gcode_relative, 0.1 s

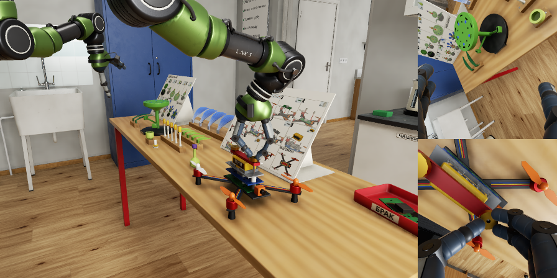R 565 -217 913, 2 -5 -100, 56 -83 5, 8, tips 0 -12 142, 12 13 145, -12 13 145. L 479 495 1065, 59 41 -70, -58 -39 -72, 126, tips 0 75 145, 12 -74 147, -12 -74 147. Base. Camera 52 -688 1148, 59 76 -27, 79 -62 -1

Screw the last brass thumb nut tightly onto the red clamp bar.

T1 G91 G1 X0.0 Y0.0 Z0.0 A0.4 B-0.2 C-8.9 S0.0
T1 M100 (thumb) 0.0 1.1 -1.0
T1 M100 (index) 0.0 -1.0 -1.0
T1 M100 (middle) 0.0 -0.9 -1.0
